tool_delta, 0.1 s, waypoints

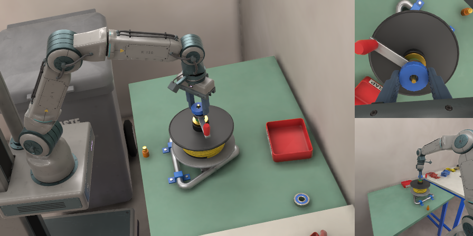R -71 1149 1281, 0 100 0, -78 0 63, 44. Camera 1379, -8 68 73, 99 12 0

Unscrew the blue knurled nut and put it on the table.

R501500501500500424490
